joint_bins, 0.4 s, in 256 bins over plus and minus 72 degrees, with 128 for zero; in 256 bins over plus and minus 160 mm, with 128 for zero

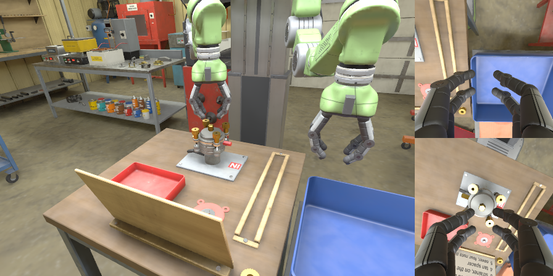R joints -32 -21 86 51 113 156 33, 419 12 1004, 0 0 -100, -38 92 0, 31, tips 18 -24 146, 18 24 146, -18 24 146, -18 -24 146. L joints 19 -7 63 63 105 165 -5, 482 336 980, 0 0 -100, 0 100 0, 32, tips 18 24 146, 18 -24 146, -18 -24 146, -18 24 146. Torso joints 766. Base. Camera 975 296 1251, -78 -42 -47, -45 89 -5

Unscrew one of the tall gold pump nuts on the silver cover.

127 141 119 121 134 121 135 64 128 128 128 128 128 128 128 128 128 128 128 128 128 129 127 128 128 128 128 64 128 128 128 128 128 128 128 128 128 128 128 128 128 128 128 128
